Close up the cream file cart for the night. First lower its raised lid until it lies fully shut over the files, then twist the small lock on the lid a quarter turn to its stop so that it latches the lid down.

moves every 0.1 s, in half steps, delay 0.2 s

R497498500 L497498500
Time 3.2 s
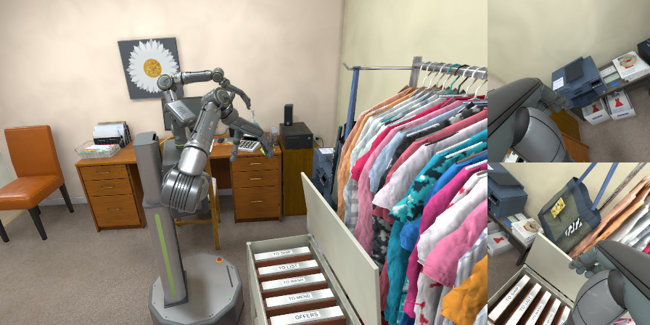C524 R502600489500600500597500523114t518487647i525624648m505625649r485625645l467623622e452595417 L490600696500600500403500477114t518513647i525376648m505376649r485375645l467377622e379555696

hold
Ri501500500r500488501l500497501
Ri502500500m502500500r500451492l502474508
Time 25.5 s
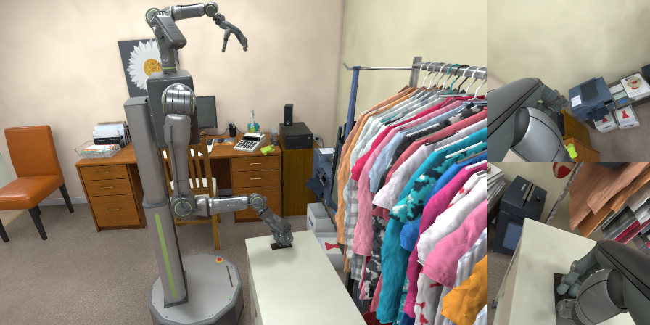C524 R534725516500600501590500457011t517540649i529564649m507574649r488548578l474547571e426659509 L490510697500600500403500477114t518513647i525376648m505376649r485375645l467377622e379465696

R503498496498546501500t503524491i498492496m499489495r500500496l501500497
R503500496500546500500t503530487i498488494m499486493
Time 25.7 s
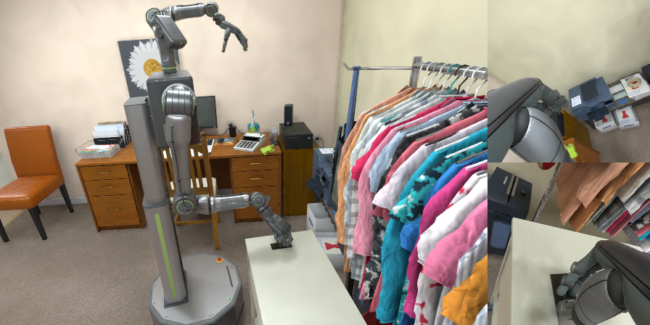C524 R534725515500600500583500445008t518542648i528563649m508573649r488548578l475547571e428659512 L490510697500600500403500477114t518513647i525376648m505376649r485375645l467377622e379465696

R503500496500546500500i498490495r500500496l501500497
R503498496500546500500t502526489i497490496r500500497l501501497
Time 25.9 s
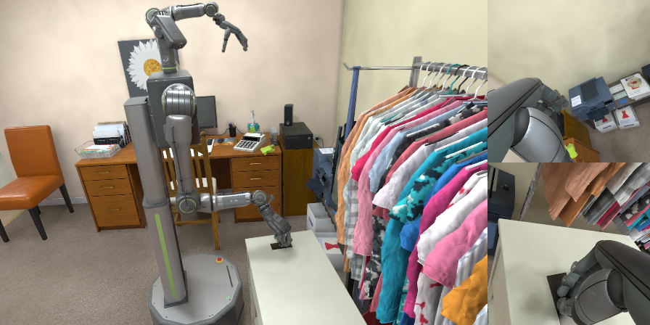C524 R534725515500600500577500436003t519546647i528561648m507571648r488548576l475547569e429659513 L490510697500600500403500477114t518513647i525376648m505376649r485375645l467377622e379465696

R503498496500546500500i497490496m500487495r500500497
R503498496500546500500r500501497l500500497
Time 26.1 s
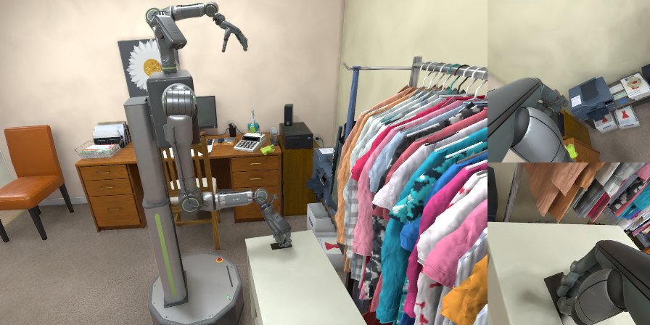C524 R535725515500600500564500424002t519546647i528561648m507571648r488548573l475547567e433659517 L490510697500600500403500477114t518513647i525376648m505376649r485375645l467377622e379465696

R502498495500546500500r500501497l500500497
R502500495500546500500
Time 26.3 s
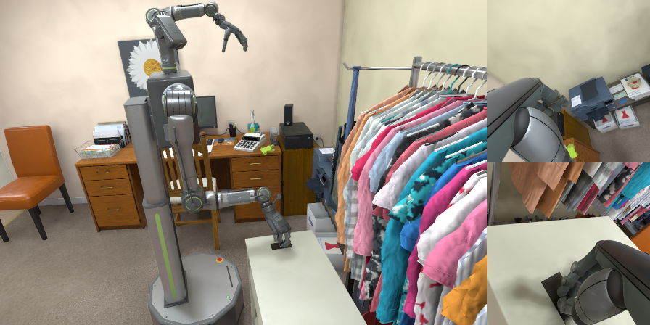C524 R535725515501600500553500415003t518546647i527561648m507571648r489548572l475548565e436659519 L490510697500600500403500477114t518513647i525376648m505376649r485375645l467377622e379465696

R502500495500546500500r499501497l500501498
R502500495501546502500
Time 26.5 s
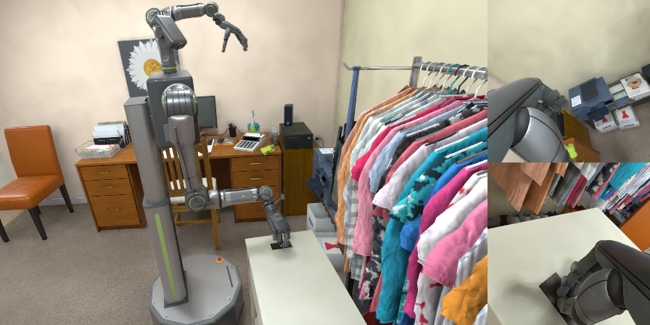C524 R535725515501600500544499410002t518546647i528561648m507571648r489548570l475548563e438659520 L490510697500600500403500477114t518513647i525376648m505376649r485375645l467377622e379465696

R501500493503546501500
R501500493503546501500r500502498l500501499
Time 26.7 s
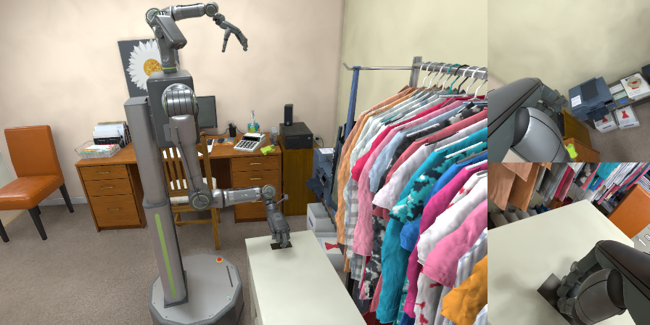C524 R535725514501600499527499404002t518546647i528561648m507571648r488549568l475548562e444659521 L490510697500600500403500477114t518513647i525376648m505376649r485375645l467377622e379465696

R501500493502546499500
R499500494500546500500
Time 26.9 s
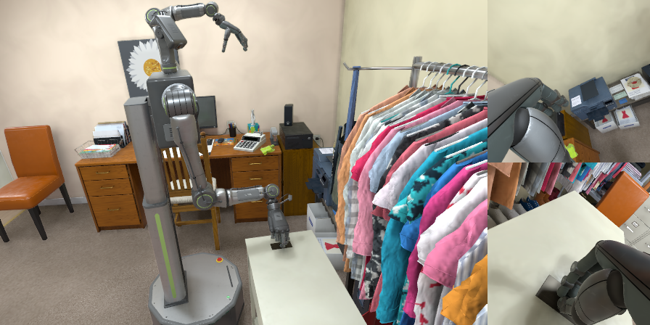C524 R535725514500600500514499401002t518546647i527561648m507571648r488550568l474549562e448659521 L490510697500600500403500477114t518513647i525376648m505376649r485375645l467377622e379465696

R499500494500540500500
R499500494501534502500
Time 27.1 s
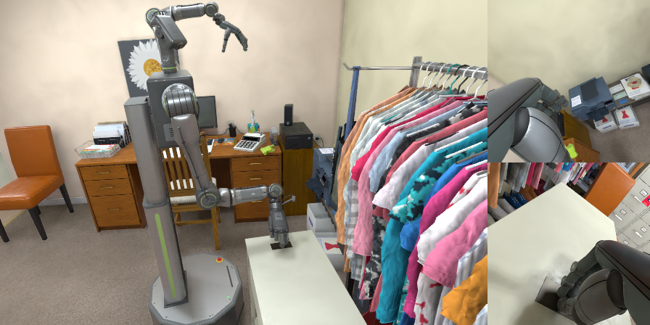C524 R535725514501600499503499400002t518546647i527560648m508571648r488551567l474549561e450658521 L490510697500600500403500477114t518513647i525376648m505376649r485375645l467377622e379465696

hold
R499500494503510501500
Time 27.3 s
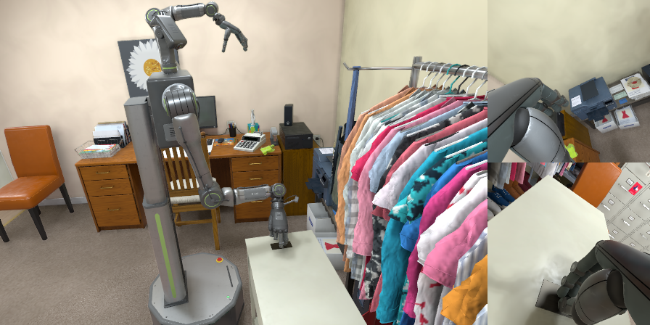C524 R535725514501600499491499400002t517545647i527560648m508571649r488551567l474549561e454658521 L490510697500600500403500477114t518513647i525376648m505376649r485375645l467377622e379465696

hold
hold
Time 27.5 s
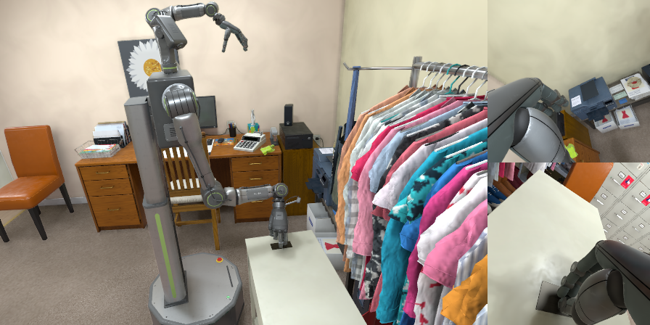C524 R535725514500600499485499401002t517545647i527560648m508571649r488551567l474549561e457657520 L490510697500600500403500477114t518513647i525376648m505376649r485375645l467377622e379465696

hold
R497500495502516499500t505527489m499487494
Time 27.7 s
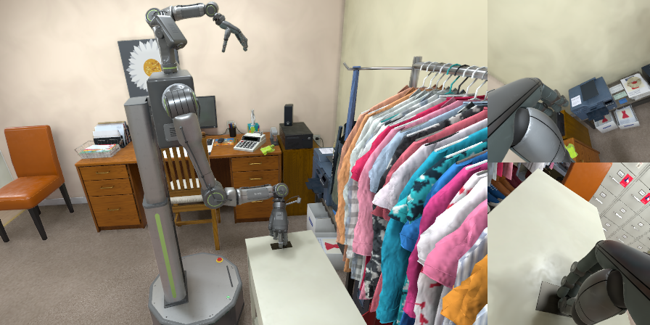C524 R535725514500600499484499401002t517545647i527560648m508571649r488551567l474549561e458657520 L490510697500600500403500477114t518513647i525376648m505376649r485375645l467377622e379465696

R496500493502532499500
R498500492502540499500
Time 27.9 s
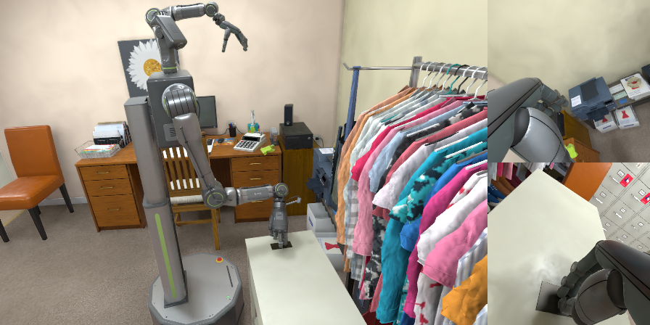C524 R535725514500600499484499401002t517545647i527560648m508571649r488551567l474549561e458657520 L490510697500600500403500477114t518513647i525376648m505376649r485375645l467377622e379465696

R498500492502536499500
R496500493500524500500
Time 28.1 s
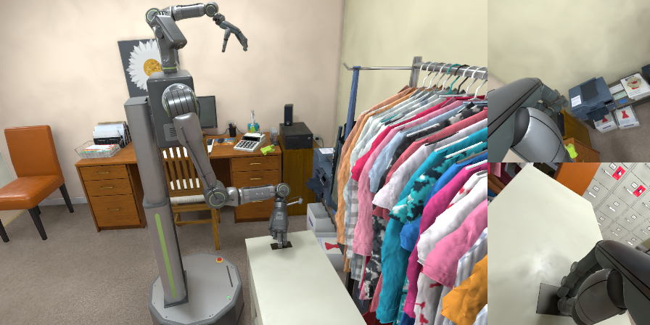C524 R535725513500600499473499404003t517545648i527560647m508571649r488551567l474549561e460657520 L490510697500600500403500477114t518513647i525376648m505376649r485375645l467377622e379465696

Rt507528488i498494497
hold
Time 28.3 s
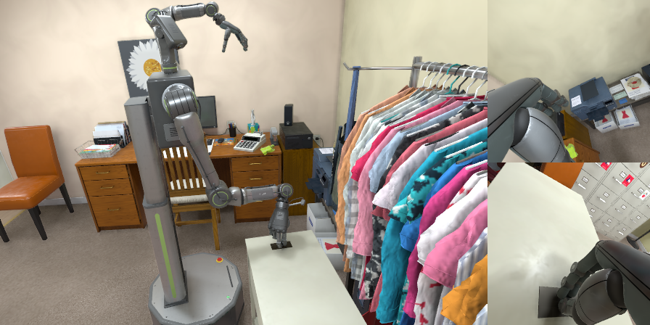C524 R536725513501600499464499407003t515545648i527558647m508572649r488551567l474549561e463656519 L490510697500600500403500477114t518513647i525376648m505376649r485375645l467377622e379465696

hold
R495498494503500501500t507522492i499496498m499489495
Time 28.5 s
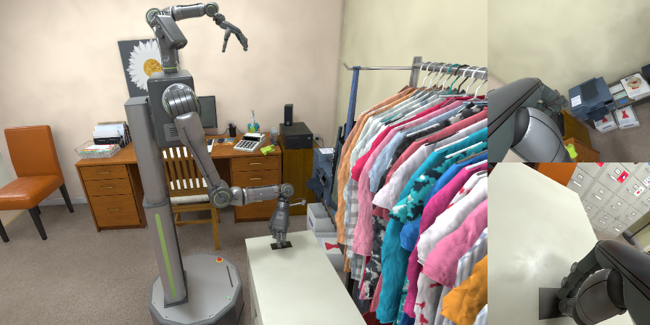C524 R536725513501600498461499408003t515545648i526558647m508572649r488551567l474549561e465656519 L490510697500600500403500477114t518513647i525376648m505376649r485375645l467377622e379465696

Rt502508498i500498500m499496499
Rt500499500i501500500m500501500
hold
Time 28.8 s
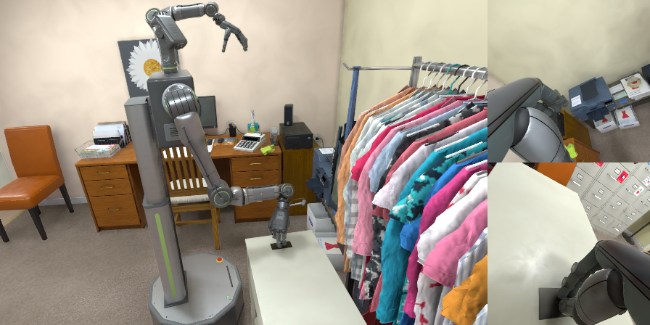C524 R536725513500600499461499408003t515544648i526559647m509572649r488551567l474549561e465656519 L490510697500600500403500477114t518513647i525376648m505376649r485375645l467377622e379465696

R497498495t500500499i500501499m500502500
R498496496t500501499i499502500m500502500
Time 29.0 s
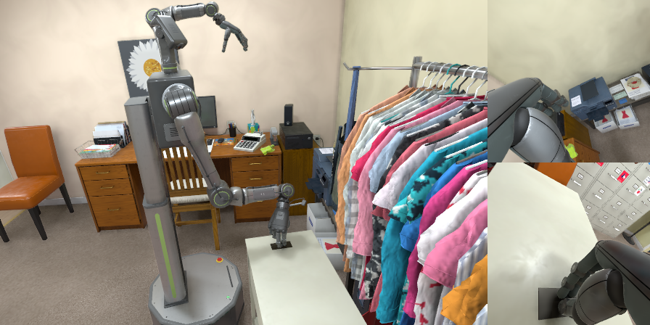C524 R536725513500600499461499408005t515543648i527559647m508572649r488551567l474549561e464656518 L490510697500600500403500477114t518513647i525376648m505376649r485375645l467377622e379465696

R498490496t500500499i500504500m500504500
R498480496t501495499i501511501m500507500r500499502l500499502
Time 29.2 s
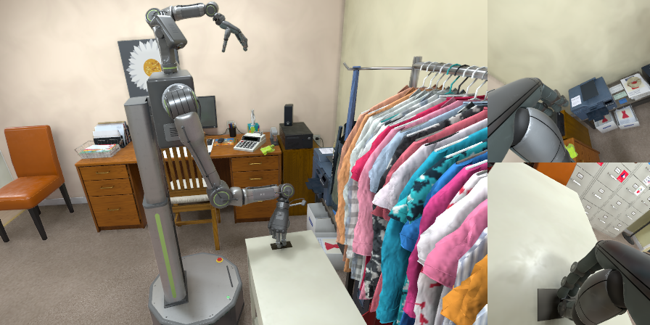C524 R535725513500600499461499408008t515541648i527559647m508573649r488551567l474549561e464656518 L490510696500600500403500477114t518513647i525376648m505376649r485375645l467377622e379465697

R496462497500494500500t502491500i501516502m500509500r500499504l501497504
R491442500500486500500t503488500i501518502m499510500r500496506l501498506
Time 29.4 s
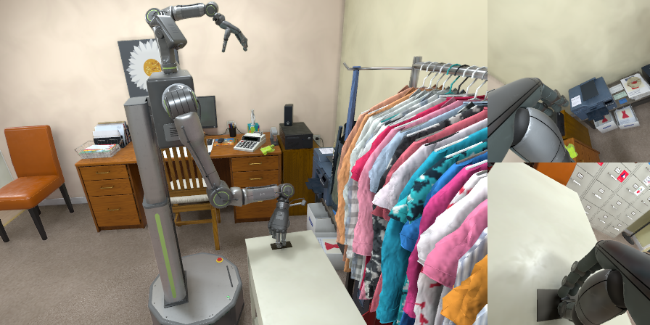C524 R535724513500600499461499408011t515540648i527561647m508575649r488551567l474549561e464656518 L490510697500600500403500477114t518513647i525376648m505376649r485375645l467377622e379465697

R482426500502476499500t502489500i501516501m499511500r500498507l500499503
R470418498500470500500t501490500i501513500m500511500r500500505l500500502
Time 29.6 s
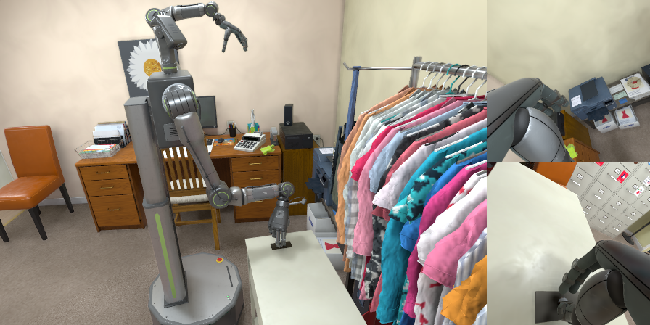C524 R535720512500600499463499407025t516534648i527573648m508581649r488550570l474547564e462657518 L490510697500600500403500477114t518513647i525376648m505376649r485375645l467377622e379465697

R458422497500466500500t500490500i500512500m500511500r500501504l500500502
R453434497500466500500t500491500i500510500m500509500r500500503
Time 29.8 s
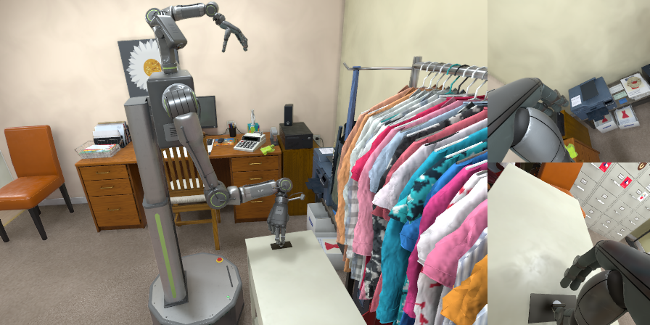C524 R534714513500600500470500405041t518527648i528583649m507588649r488547574l474547566e457658519 L490510697500600500403500477114t518513647i525376648m505376649r485375645l467377622e379465697

R458452497500472500500m500504500l501500502
R470468498498480501500r500500502l501500502
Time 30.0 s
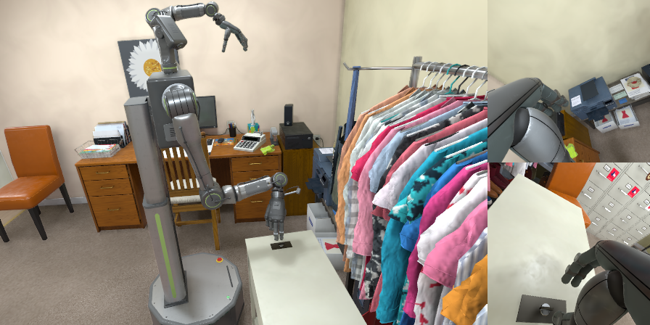C524 R530707513500600500480500402054t518521648i528590649m508595649r488548576l474547568e450658521 L490510697500600500403500477114t518513647i525376648m505376649r485375645l467377622e379465697

R483484498m500498500
Rm500498500l500500502
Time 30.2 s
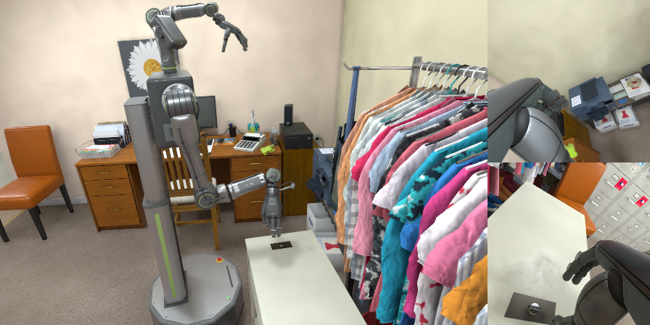C524 R526703512501600500488500401061t518517648i528594649m508598649r488548578l475547569e445659523 L489510697500600500403500477114t518513647i525376648m505376649r485375645l467377622e379465696

Rm500497500
hold
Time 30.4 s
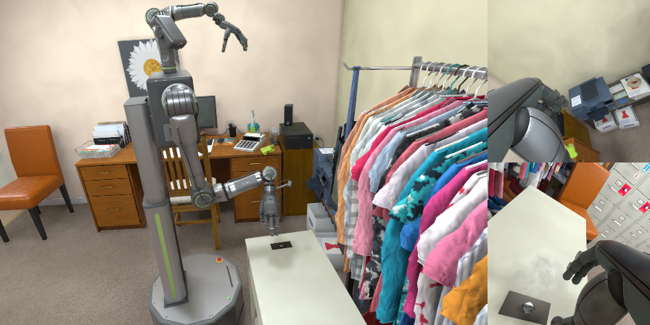C524 R525702512500600500491500400061t518517647i528594649m508598649r488548579l475547570e444659523 L490510697500600500403500477114t518513647i525376648m505376649r485375645l467377622e379465696

hold
hold
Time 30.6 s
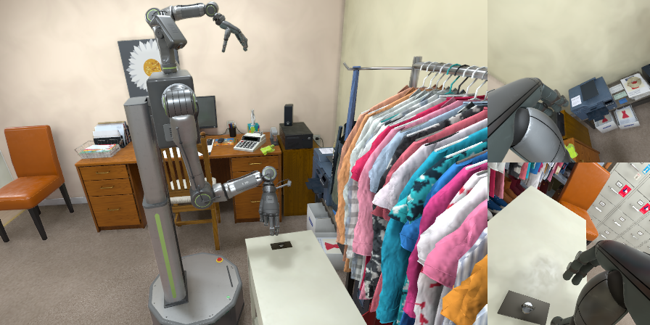C524 R525701512500600499491499400061t518517647i528594649m508596649r488548579l475547571e444659523 L490510697500600500403500477114t518513647i525376648m505376649r485375645l467377622e379465696

hold
hold
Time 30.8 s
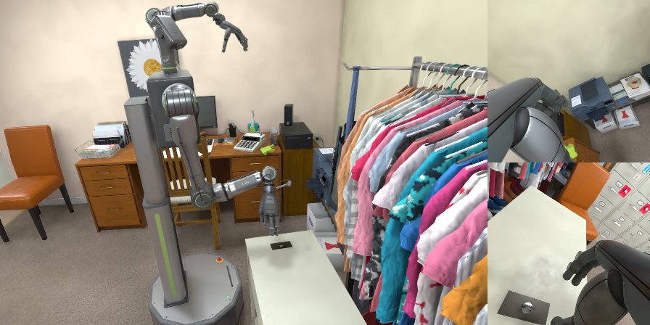C524 R525702512500600499491499400060t518517647i528594649m508595649r488548579l474547571e444659523 L490510697500600500403500477114t518513647i525376648m505376649r485375645l467377622e379465696

R499498498
hold
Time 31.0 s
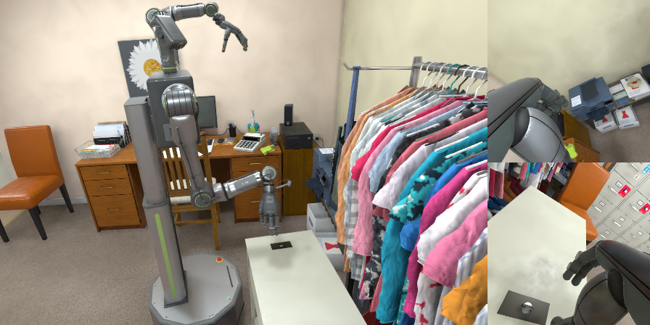C524 R525701512500600499491499400060t518517647i528594649m508595649r488548579l474547571e444659523 L490510697500600500403500477114t518513647i525376648m505376649r485375645l467377622e379465696

hold
hold
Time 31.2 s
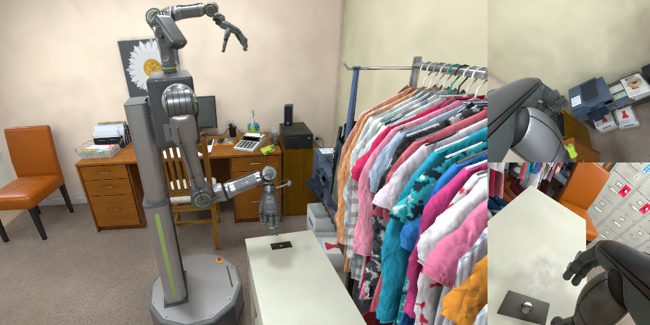C524 R525701512500600499491499400060t518517647i528594649m508595649r488548579l474547571e444659523 L490510697500600500403500477114t518513647i525376648m505376649r485375645l467377622e379465696

hold
R497500499
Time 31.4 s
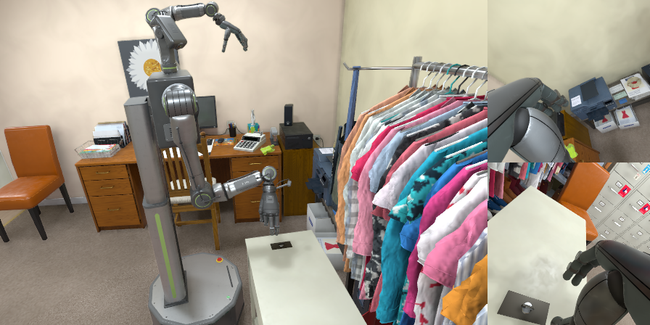C524 R525701512500600499491499400060t518517647i528594649m508595649r488548579l474547571e444659523 L490510697500600500403500477114t518513647i525376648m505376649r485375645l467377622e379465696

hold
hold
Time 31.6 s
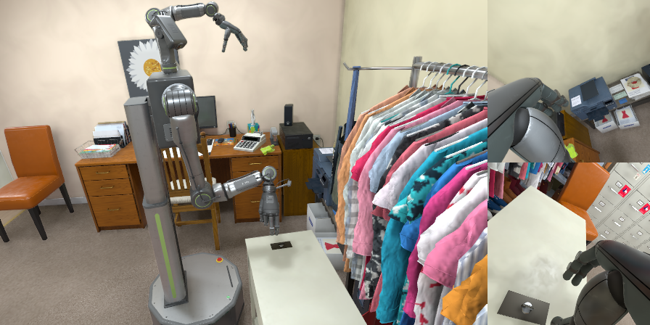C524 R525701512500600499491499400060t518517647i528594649m508595649r488548579l474547571e444659523 L490510697500600500403500477114t518513647i525376648m505376649r485375645l467377622e379465696

done
